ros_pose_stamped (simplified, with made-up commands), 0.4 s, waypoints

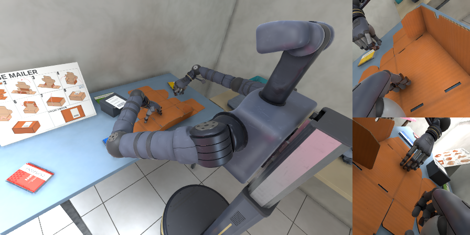R 638 -194 39, 12 18 -98, -6 98 17, 13, tips 17 26 105, 18 66 105, 6 43 73, -10 40 64, -21 39 58. L 551 70 15, 2 -3 -100, -13 99 -3, 96, tips 15 11 122, 21 -106 124, 4 -107 125, -13 -107 122, -28 -104 102. Base. Camera -71 521 703, 52 -55 -65, -62 -77 15
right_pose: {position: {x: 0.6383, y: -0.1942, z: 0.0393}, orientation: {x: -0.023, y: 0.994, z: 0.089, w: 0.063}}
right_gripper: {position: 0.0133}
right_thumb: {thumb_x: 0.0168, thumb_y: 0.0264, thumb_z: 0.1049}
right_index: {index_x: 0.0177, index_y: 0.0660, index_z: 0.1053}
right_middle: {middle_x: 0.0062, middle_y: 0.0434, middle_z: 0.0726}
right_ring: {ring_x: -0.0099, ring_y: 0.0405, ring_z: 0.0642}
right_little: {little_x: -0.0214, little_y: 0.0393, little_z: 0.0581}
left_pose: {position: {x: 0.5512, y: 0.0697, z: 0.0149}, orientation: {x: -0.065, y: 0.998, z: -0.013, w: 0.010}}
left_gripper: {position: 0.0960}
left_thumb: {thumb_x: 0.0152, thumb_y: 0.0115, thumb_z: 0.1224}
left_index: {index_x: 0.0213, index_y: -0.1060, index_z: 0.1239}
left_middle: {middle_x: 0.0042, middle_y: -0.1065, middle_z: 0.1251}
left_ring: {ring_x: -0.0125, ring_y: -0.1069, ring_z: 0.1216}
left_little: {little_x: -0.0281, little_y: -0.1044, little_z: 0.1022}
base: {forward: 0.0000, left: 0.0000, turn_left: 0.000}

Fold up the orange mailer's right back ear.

right_pose: {position: {x: 0.6433, y: -0.1926, z: 0.0151}, orientation: {x: -0.021, y: 0.994, z: 0.088, w: 0.065}}
right_gripper: {position: 0.0218}
right_thumb: {thumb_x: 0.0163, thumb_y: 0.0214, thumb_z: 0.1063}
right_index: {index_x: 0.0164, index_y: 0.0722, index_z: 0.1077}
right_middle: {middle_x: 0.0061, middle_y: 0.0437, middle_z: 0.0741}
right_ring: {ring_x: -0.0097, ring_y: 0.0405, ring_z: 0.0661}
right_little: {little_x: -0.0215, little_y: 0.0391, little_z: 0.0597}
left_pose: {position: {x: 0.5491, y: 0.0719, z: -0.0054}, orientation: {x: -0.060, y: 0.998, z: 0.000, w: 0.000}}
left_gripper: {position: 0.0876}
left_thumb: {thumb_x: 0.0113, thumb_y: 0.0079, thumb_z: 0.1228}
left_index: {index_x: 0.0214, index_y: -0.1063, index_z: 0.1246}
left_middle: {middle_x: 0.0042, middle_y: -0.1053, middle_z: 0.1270}
base: {forward: 0.0001, left: 0.0000, turn_left: 0.000}
